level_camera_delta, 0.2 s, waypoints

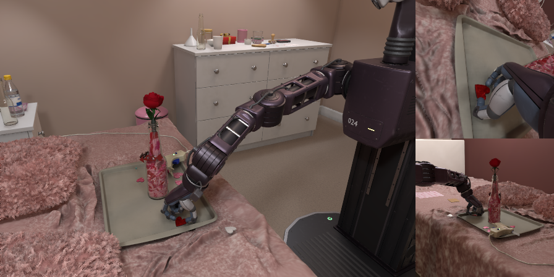R -65 513 602, 14 99 -5, -93 15 33, 17, tips 14 19 91, 14 59 90, 6 37 54, -8 35 48, -18 34 44. Camera 514, 0 42 91, 100 -1 0

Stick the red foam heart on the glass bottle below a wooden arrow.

R500498500500500500502t500498500i500501500m500500500r500500500l500500500
